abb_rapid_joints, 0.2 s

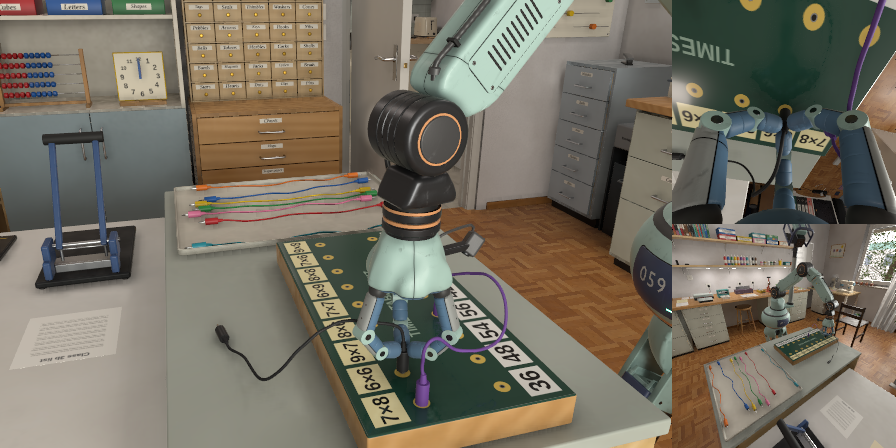R joints -11 44 87 -2 43 -63, 552 107 66, 1 0 -100, 25 97 0, 8, tips 0 -11 131, 11 6 132, -11 6 132. Torso joints 302. Base. Camera 765 611 436, -24 -90 -37, -97 26 0
MoveAbsJ [-10.8,44.2,86.5,-2.1,43.1,-63.1], vmax, fine, tool0;
g_MoveTo 8.3;
Set_thumb [0.0,-10.9,131.4];
Set_index [11.5,5.9,132.1];
Set_middle [-11.1,6.0,131.9];
Set_torso [302.3];
Set_base [0.0,0.0,0.0];

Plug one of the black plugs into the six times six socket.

MoveAbsJ [-10.8,45.4,86.1,-2.2,42.4,-63.0], vmax, fine, tool0;
g_MoveTo 7.3;
Set_thumb [0.0,6.1,117.4];
Set_index [-12.7,-7.5,109.9];
Set_middle [12.9,-7.4,108.8];
